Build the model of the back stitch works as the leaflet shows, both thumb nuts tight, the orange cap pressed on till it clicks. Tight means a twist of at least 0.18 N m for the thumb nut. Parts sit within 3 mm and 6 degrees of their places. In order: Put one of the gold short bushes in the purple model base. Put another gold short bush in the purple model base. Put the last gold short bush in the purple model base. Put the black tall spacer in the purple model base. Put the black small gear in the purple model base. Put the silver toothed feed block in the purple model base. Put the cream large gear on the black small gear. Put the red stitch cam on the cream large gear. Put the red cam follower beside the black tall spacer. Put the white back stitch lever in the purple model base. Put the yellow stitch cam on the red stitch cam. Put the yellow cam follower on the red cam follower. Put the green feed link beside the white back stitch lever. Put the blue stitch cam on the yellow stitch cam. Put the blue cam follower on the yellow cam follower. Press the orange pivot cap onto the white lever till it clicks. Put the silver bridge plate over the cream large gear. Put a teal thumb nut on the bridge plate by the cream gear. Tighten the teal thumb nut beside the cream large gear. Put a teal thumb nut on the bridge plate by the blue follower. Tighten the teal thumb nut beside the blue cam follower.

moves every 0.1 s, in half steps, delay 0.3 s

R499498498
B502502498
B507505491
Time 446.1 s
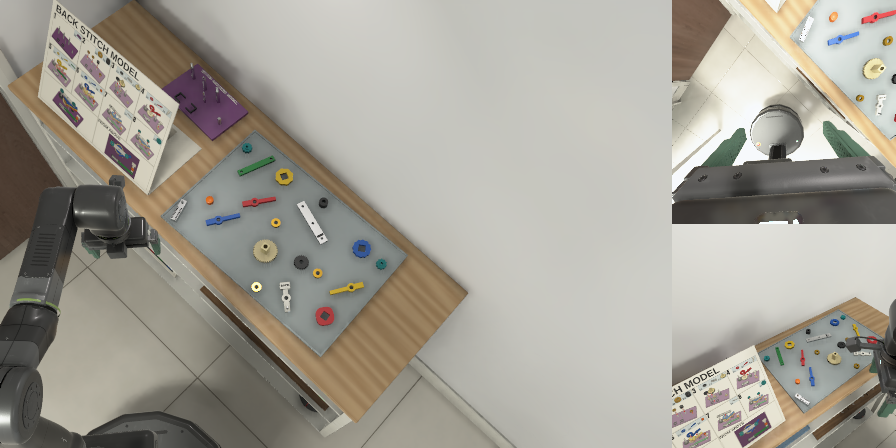C567 R428819363500600500599500510110e411731276

B514511482
B521516473
B527521464
B533526456
B539530450
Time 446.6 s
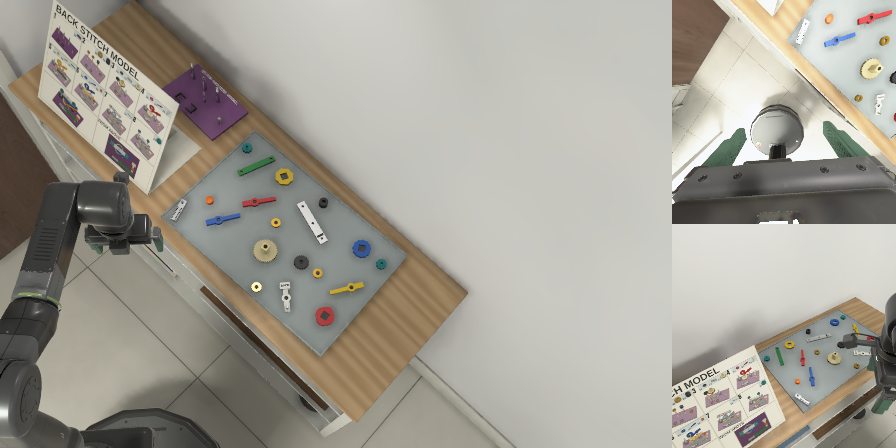C567 R430818365500600500600500507110e410731279

B545533444
B549535438
B552538433
B554539430
B556540429
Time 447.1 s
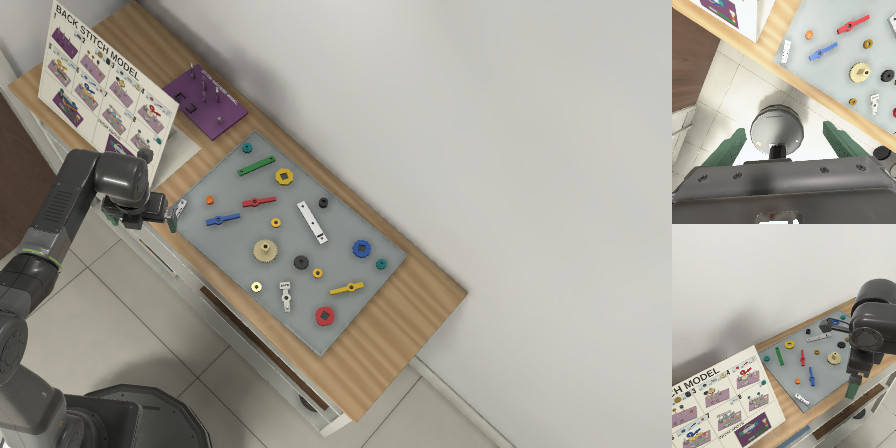C567 R437818380500600500599500488110e402731297

B557541428
B557541428
B555540430
R501500498 B553538433
B550536436
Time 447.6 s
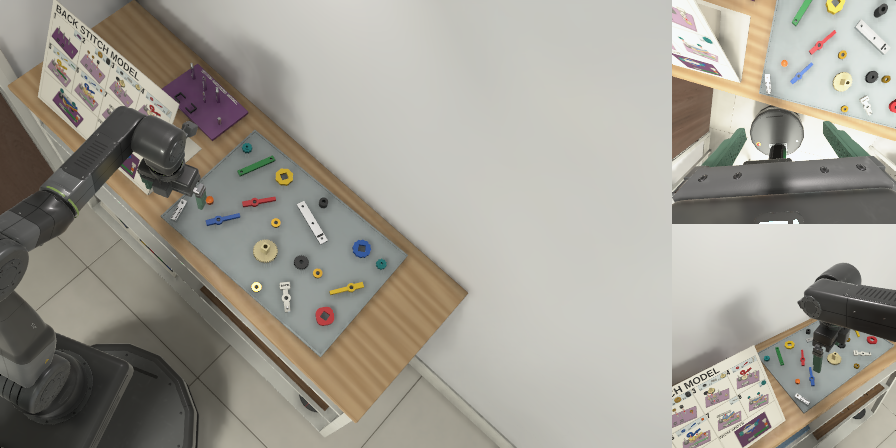C567 R452818398500600500593500462110e396731327

B546533441
B540530448
B535527455
B529523462
B523518470
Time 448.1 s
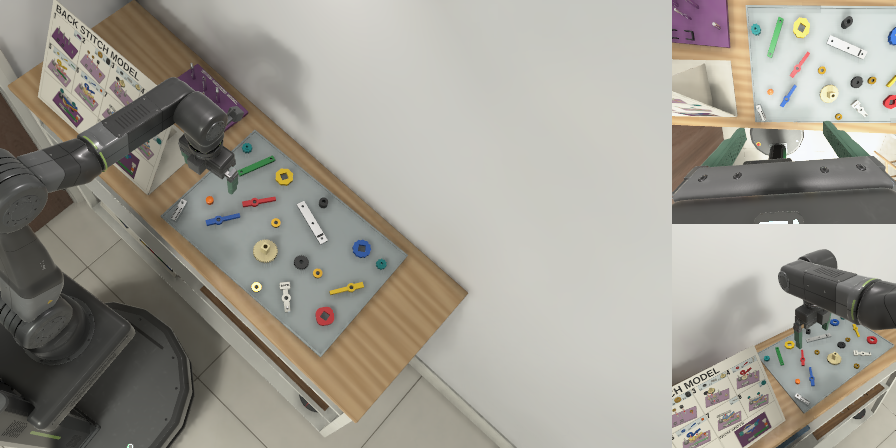C567 R469819410500600500581500441110e398731355

B516512479
B509507488
hold
hold
hold
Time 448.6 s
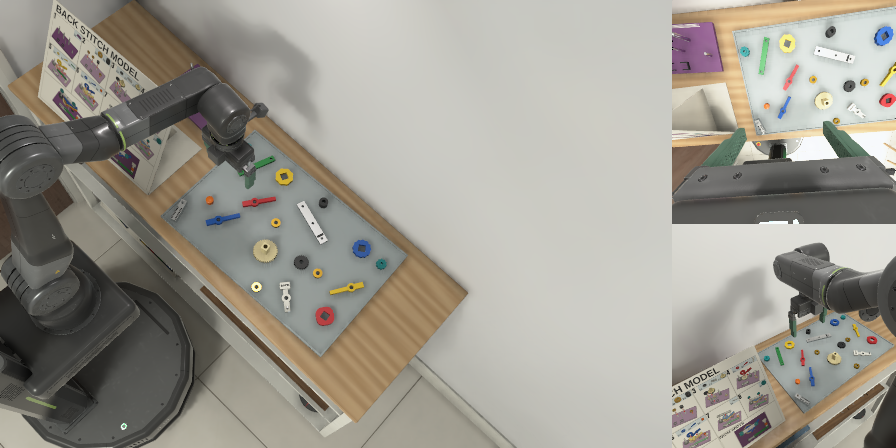C567 R478819414500600500573500432110e402731369

hold
hold
hold
hold
hold
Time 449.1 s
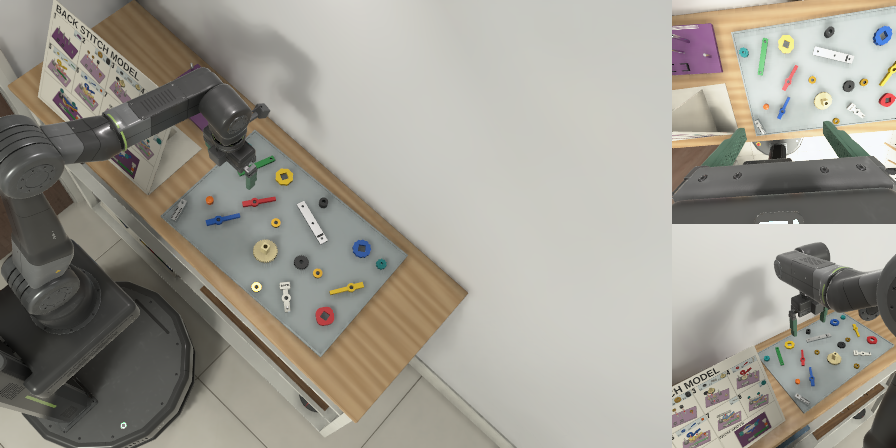C567 R479819414500600500573500432110e402731370

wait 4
R498494500
R498480500e500482500
R498464500e500464500
R498452498e500456500
R498448498e498458498
R500452500e500460500
R498460500e502460500
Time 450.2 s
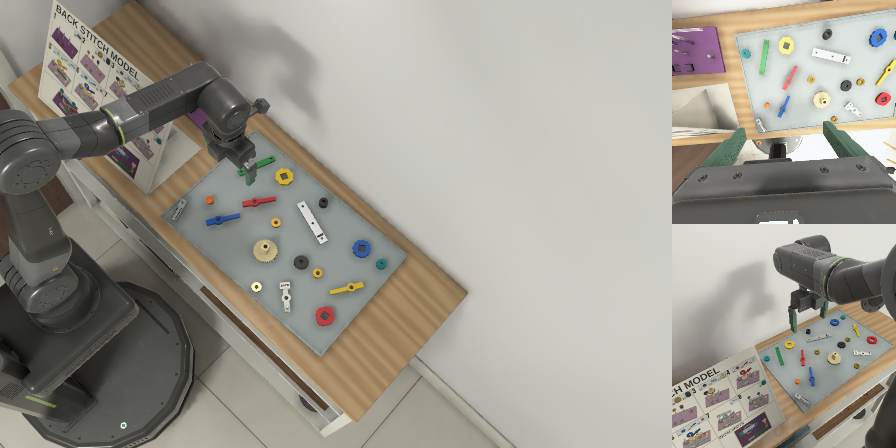C567 R479813414500600500573500432110e402727370

R498460500e500460500
R498460500e500460500
R498466498e502460502
R498478498e504466503
hold
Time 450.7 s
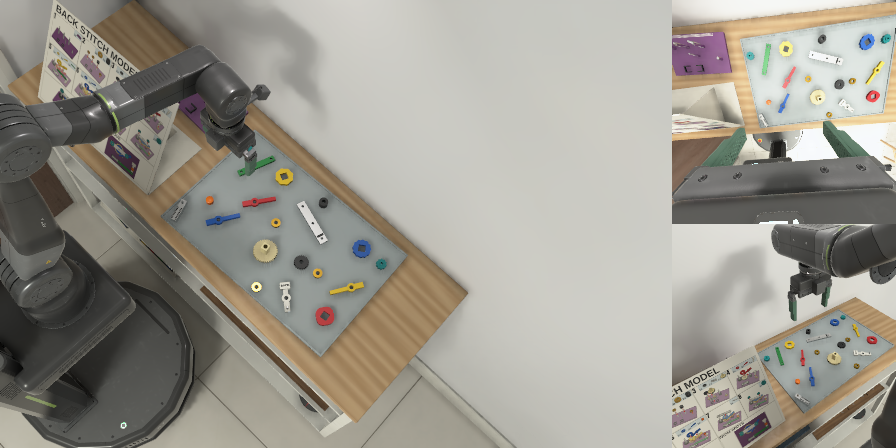C567 R479801414500600500573500432110e402716370

hold
hold
hold
hold
E507500
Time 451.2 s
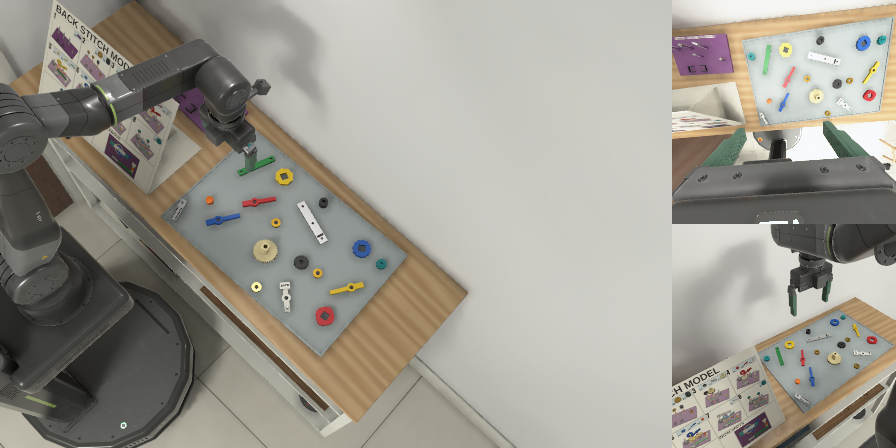C567 R479797414500600500573500432110e403709370

E529501
E561503
E592504
E611505
E611505
E593505
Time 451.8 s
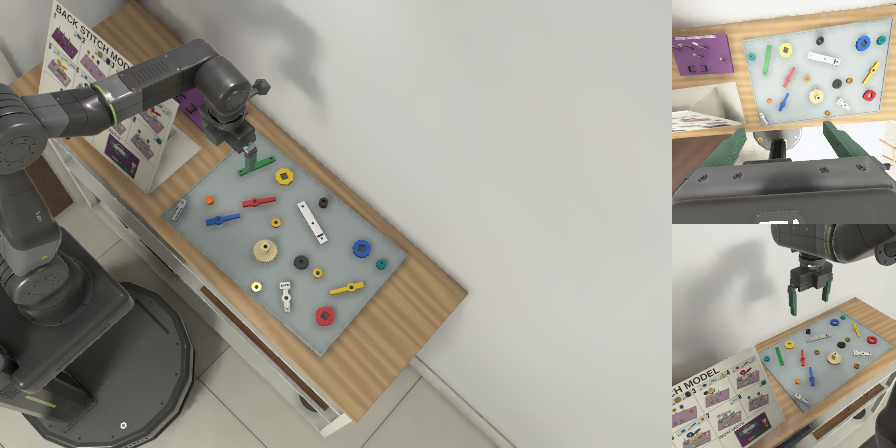C567 R479797414500600500573500432110e402709370

E560503
hold
hold
hold
hold
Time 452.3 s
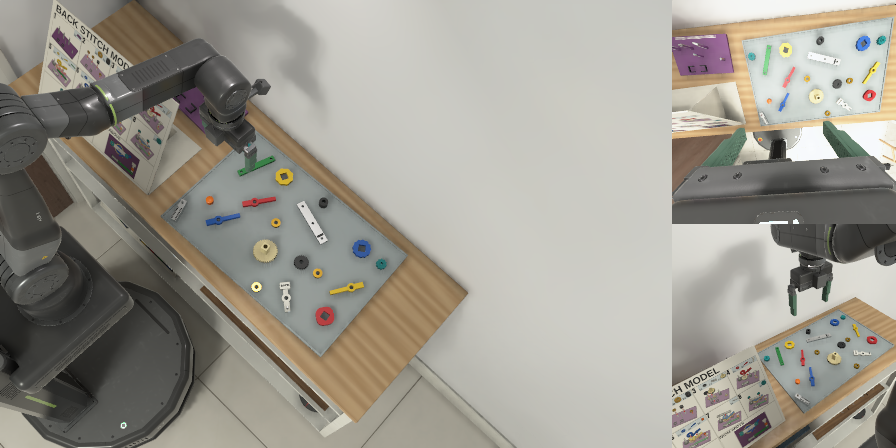C567 R479797414500600500573500432110e402709370

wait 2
R502508493500500500460
R504522483500500500460
R507542469500500500460
R510558458
R515570448501502499460
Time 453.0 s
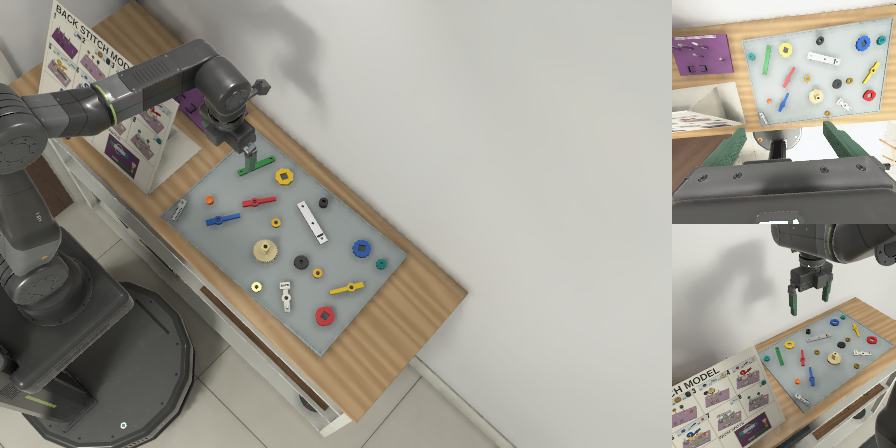C567 R479798413500600500573500432110e403709370

R517576444501502499460
R517580441500502500471
R517580441
R517580441
R517578441
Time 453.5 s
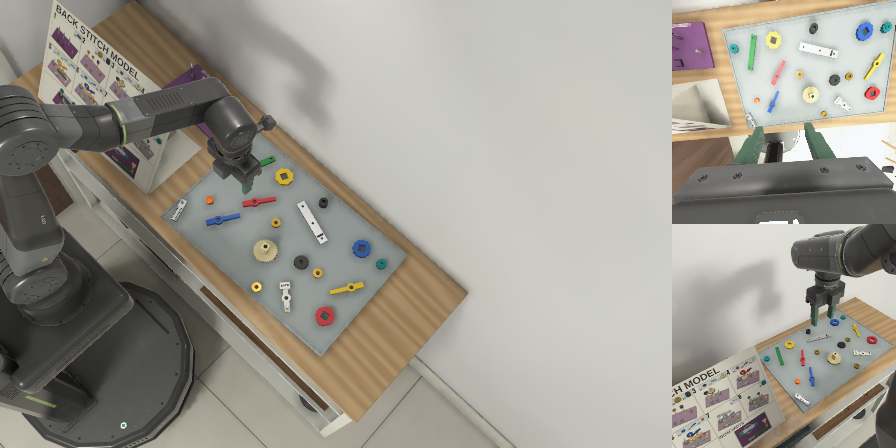C567 R482814402500600501573501431046e408710370

R517578441
R517578441499502499500
R515580443
R515580443
R517578444
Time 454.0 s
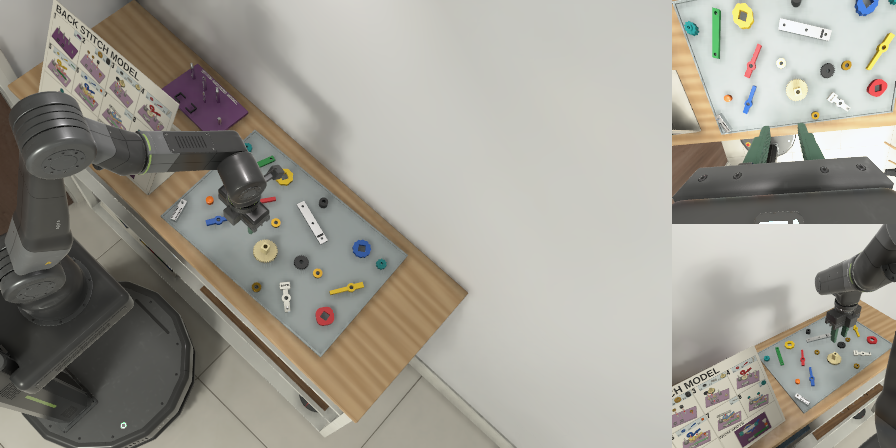C567 R487836386499600501572501431038e421715372

R515576445
R514574450499502499500
R512570457
R509560468
R504546480
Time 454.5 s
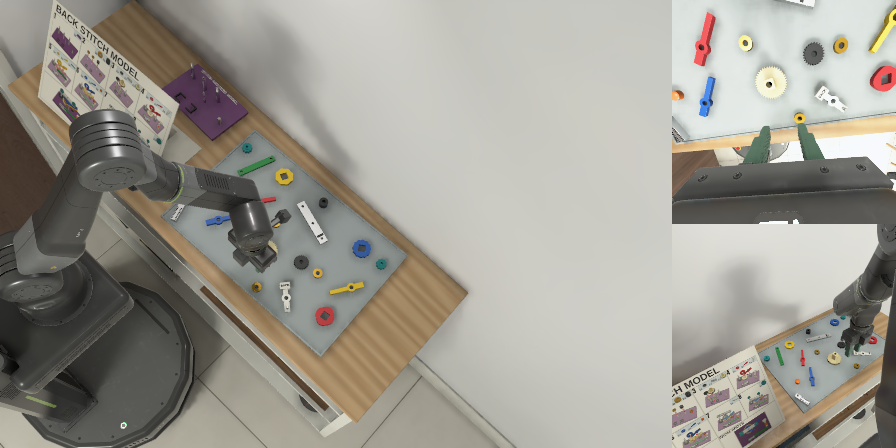C567 R492859371500600500572501430038e439724371

R500528492
R497514497
R497504500
hold
hold
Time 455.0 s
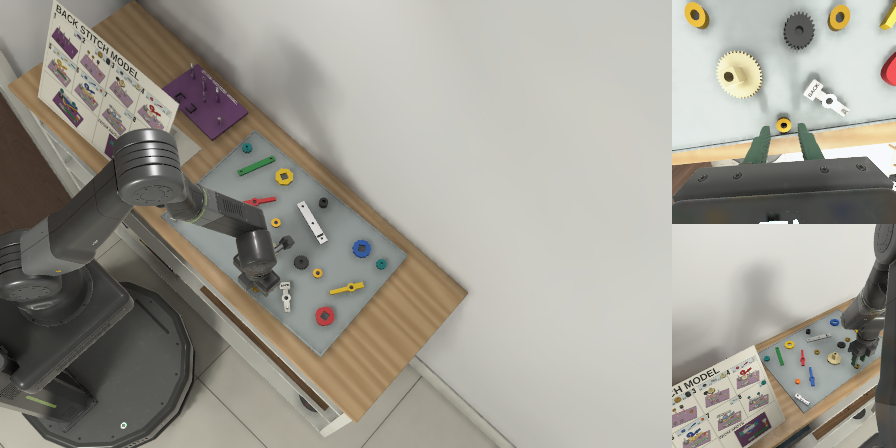C567 R495873363500600500571500430038e451733369

hold
hold
hold
R494498500
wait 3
R497506500
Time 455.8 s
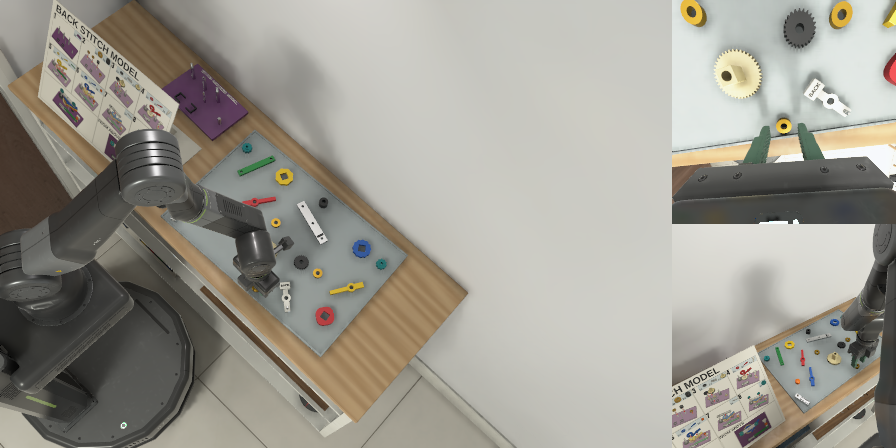C567 R494874363500600500571500430038e452733369

R497516500
R497522500
R497520500
R497512500
hold
hold
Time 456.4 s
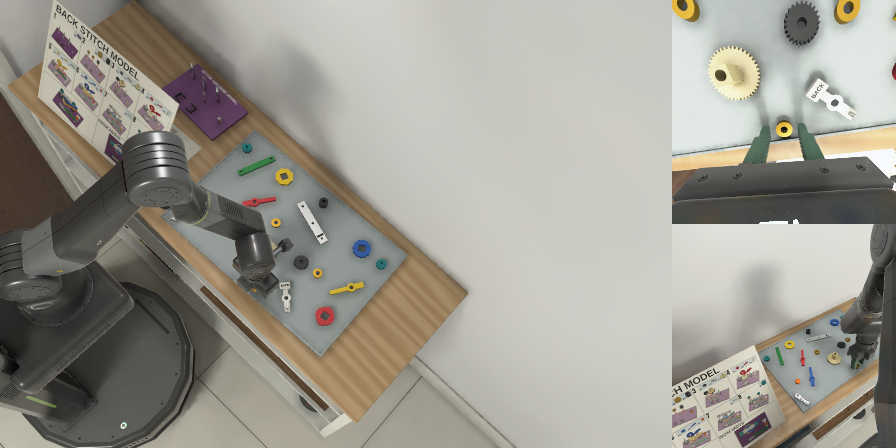C567 R494878363500600500571500430038e454735370

R497498500501500499462
hold
hold
hold
hold
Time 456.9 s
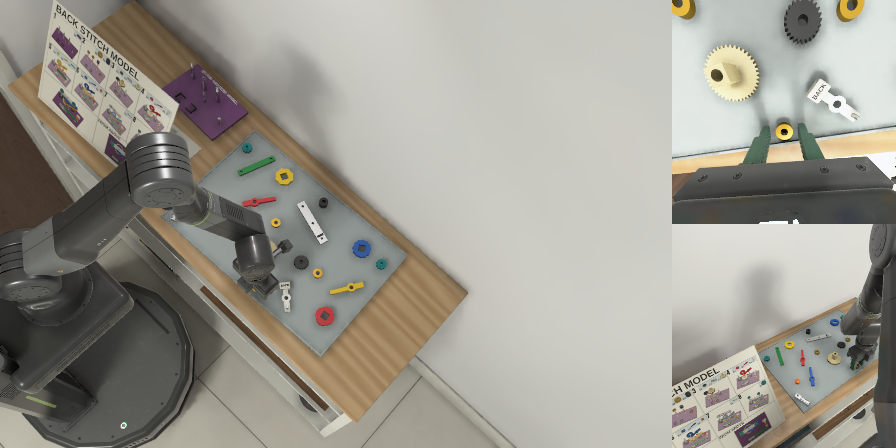C567 R494879363500600500571500430038e455737370

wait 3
R497484503
R497466506
R496448525
R494440549
R492450578
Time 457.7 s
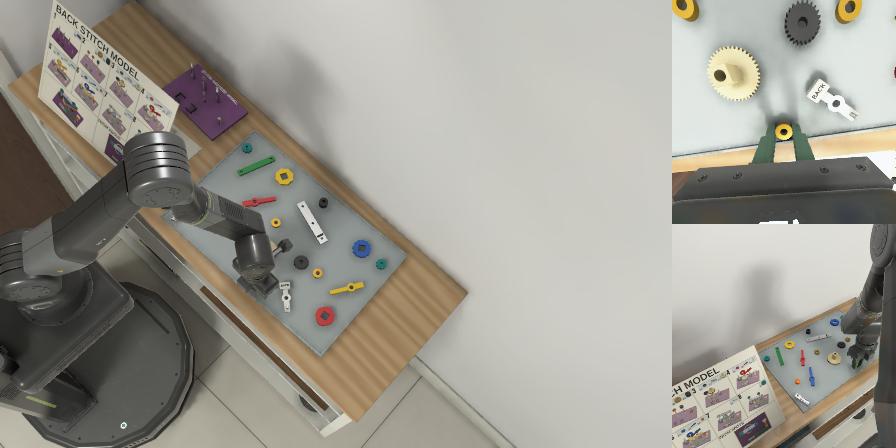C567 R494877363500600500571500430023e454736370

R490468596
R490480604
R488486608
R488490611
R487490610
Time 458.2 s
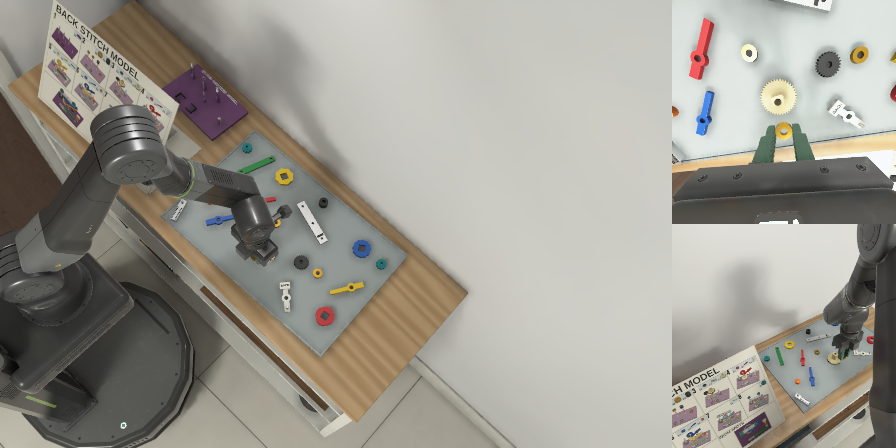C567 R493865382501600500571499430023e443729377

R485488608
R484488610
R482490608
R481490607
R480490608
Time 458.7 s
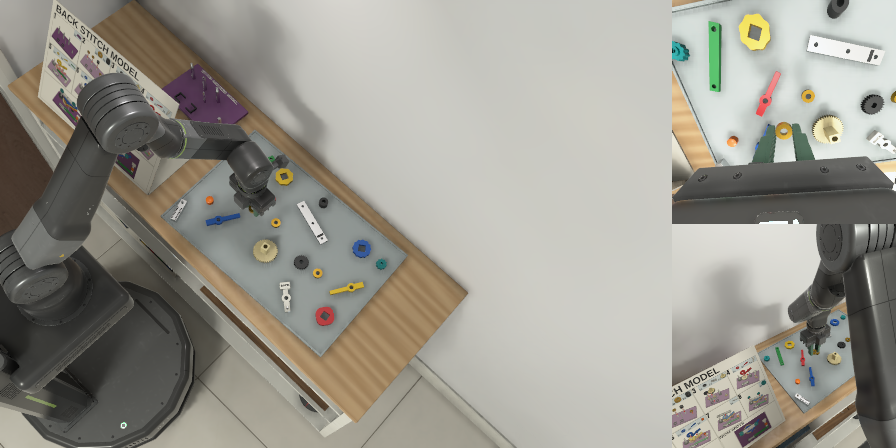C567 R490862412501600500571499430023e437730392

R477490608
R473490606
R471488605
R468488605
R464488603
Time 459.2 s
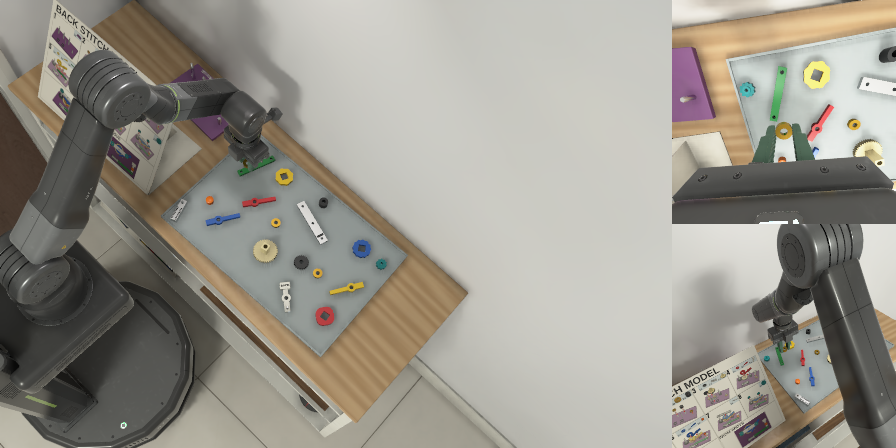C567 R485860442501600500571499430023e431734405

R460490602
R455490598
R446490595
R441488592
R434488588
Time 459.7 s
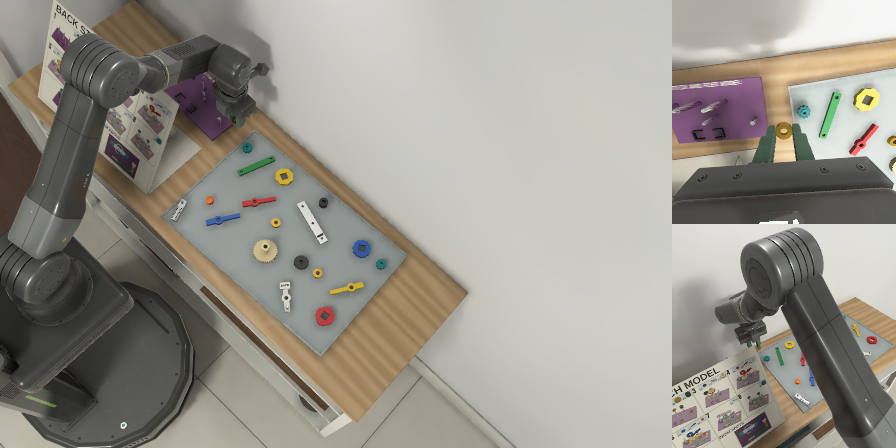C567 R476857471501600500571499430023e425740418

R430490583
R430492580
R431492579
R434496573
R442504564
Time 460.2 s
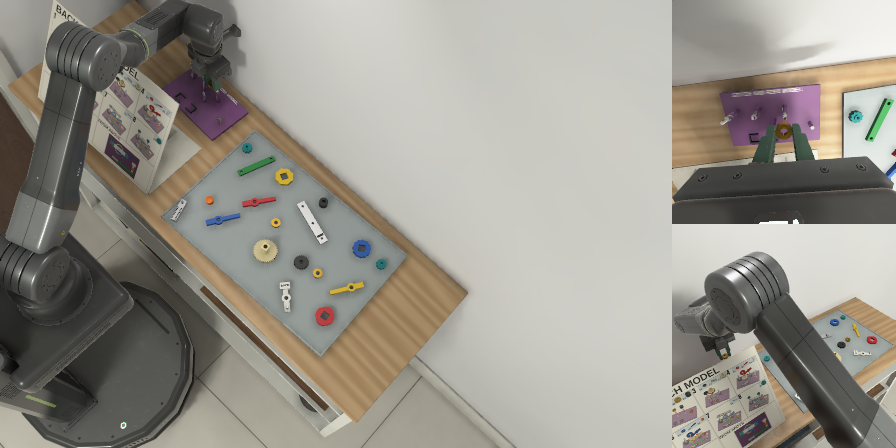C567 R458855495501600500571499430023e415746430

R463516542
R482520519
R496512504501500501500
hold
hold
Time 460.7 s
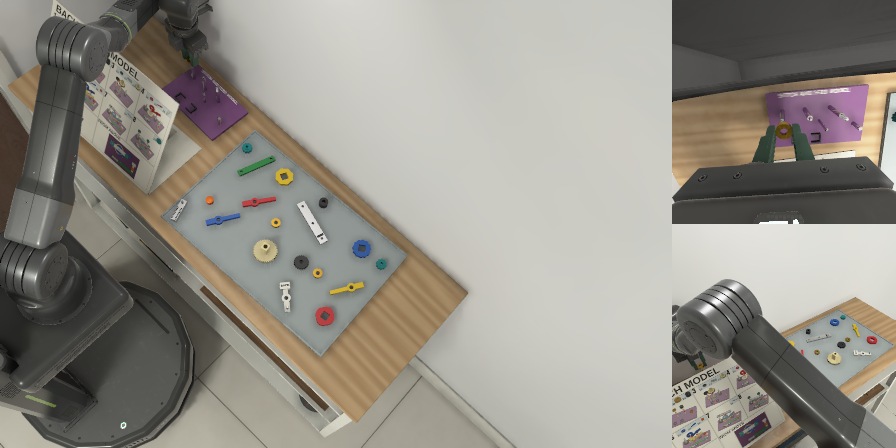C567 R444857512501600500571499430023e406754439

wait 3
R503500494
hold
R502498496
hold
hold
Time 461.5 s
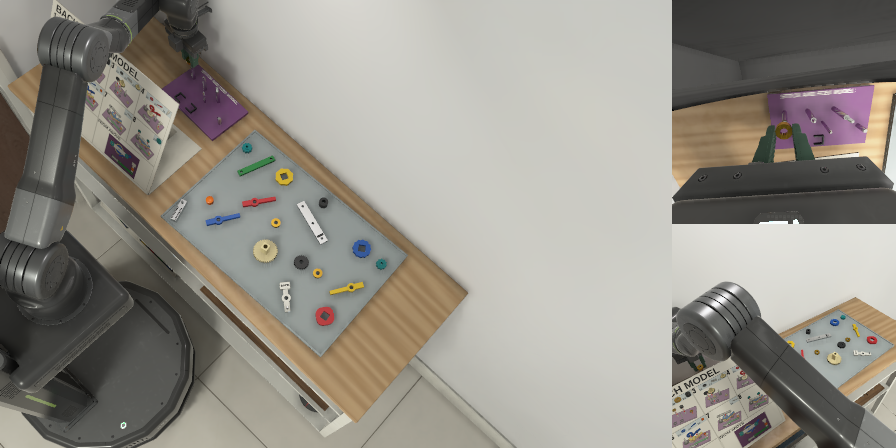C567 R444858512500600500571500430023e407755440

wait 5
R499500496
R497504497
R499514499
R500524497
R500528497
R500524497
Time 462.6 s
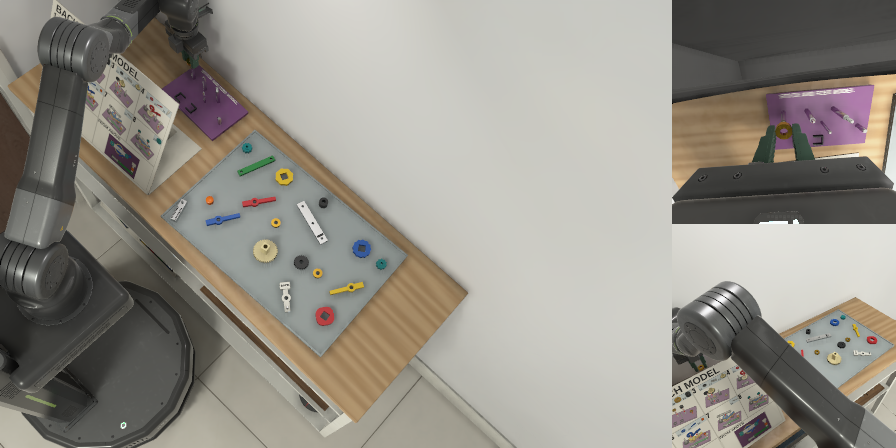C567 R444859512500600500571500430023e407755440

R500514497
hold
hold
R500498497
R500500497
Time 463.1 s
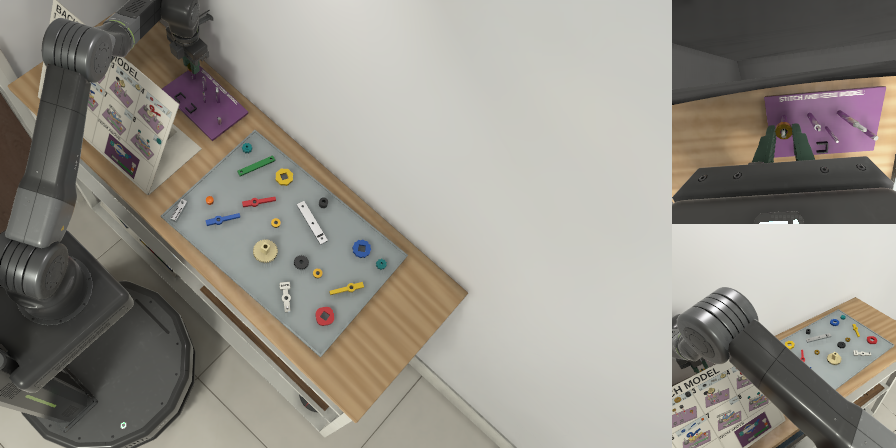C567 R444865512500600500571500430023e407758442

R500512497
R500526497
R500540497
R500546497
R500538497
R500522497500500500510
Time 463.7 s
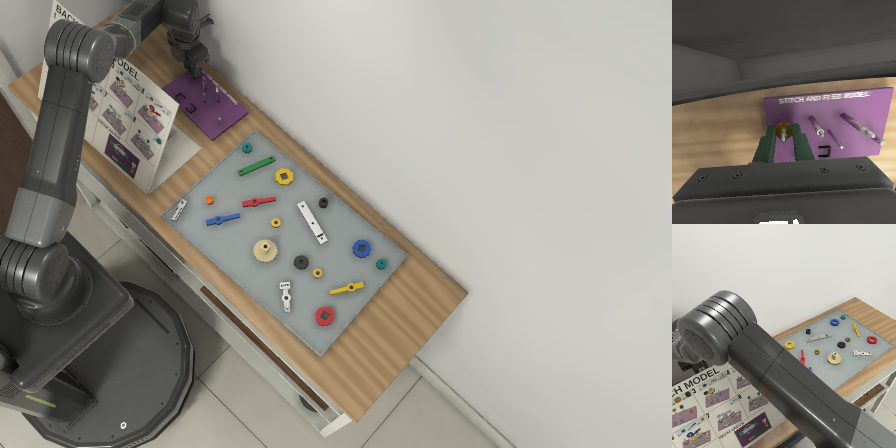C567 R444870512500600500571500430023e407760443

R500508497500500500509
hold
hold
hold
hold
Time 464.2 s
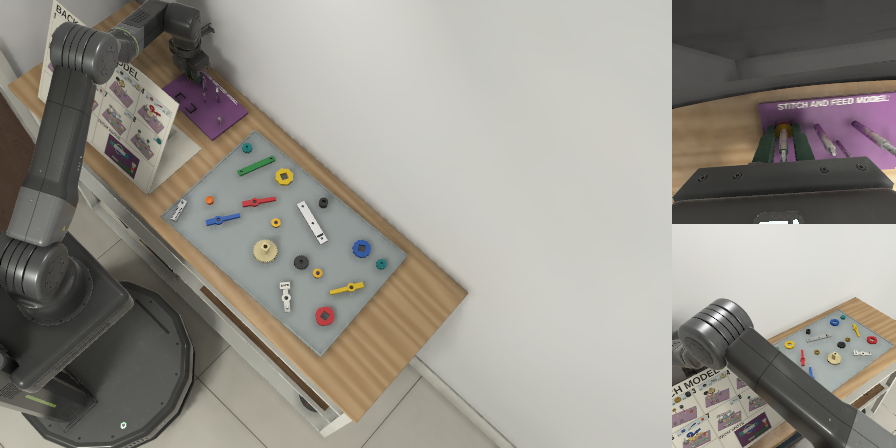C567 R444877512500600500571500430023e408765445

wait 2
R500484497
R500468497
R500444497
R502428496
R505418490
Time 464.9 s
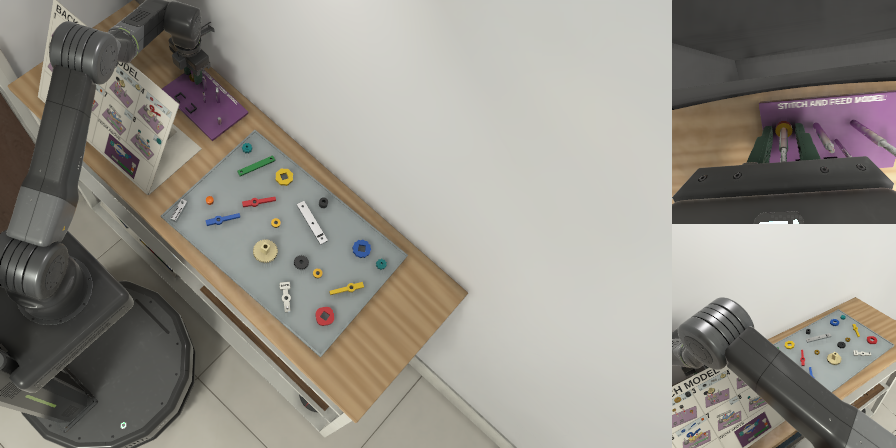C567 R444875512500600500571500430032e408764445

R512420481
R530432459
R548452440
R561478425
R563498418
